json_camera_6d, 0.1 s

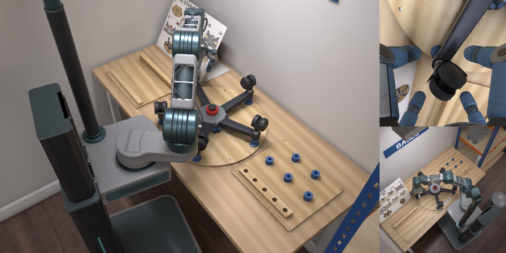R 27 -255 1594, 2 68 73, -99 10 -7, 90, tips 0 -55 157, 54 0 157, 0 55 157, -55 0 157. Base. Camera 1130, -1 -68 -73
{"arm": {"position": [0.027, -0.255, 1.594], "rotation": [0.121, 0.723, -0.681, -0.993, 0.100, -0.069], "gripper": 0.090, "thumb": [0.000, -0.055, 0.157], "index": [0.054, 0.000, 0.157], "middle": [0.000, 0.055, 0.157], "ring": [-0.055, 0.000, 0.157]}, "base": [0.000, 0.000, 0.000]}

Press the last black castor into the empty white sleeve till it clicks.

{"arm": {"position": [0.029, -0.249, 1.602], "rotation": [0.117, 0.725, -0.678, -0.993, 0.097, -0.067], "gripper": 0.090, "thumb": [0.000, -0.054, 0.158], "index": [0.053, 0.000, 0.157], "middle": [0.000, 0.054, 0.157], "ring": [-0.055, 0.000, 0.157]}, "base": [0.000, 0.000, 0.000]}
